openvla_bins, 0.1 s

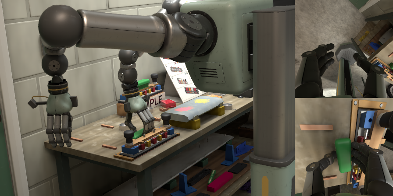R -26 134 1708, 22 97 14, 82 -10 -56, 35, tips 0 -27 144, 23 26 146, 0 26 146, -23 26 146. L -255 123 1321, 7 96 26, 13 -27 95, 50, tips 0 34 145, 23 -33 147, 0 -34 147, -23 -33 147. Base. Camera 585, -6 -97 -25

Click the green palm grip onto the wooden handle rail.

128 127 128 128 128 128 39 128 128 128 128 128 128 128 128 128 128 128 128 128 128 128 128 128 128 102 128 128 128 128 128 128 128 128 128 128 128 128 128 128 128
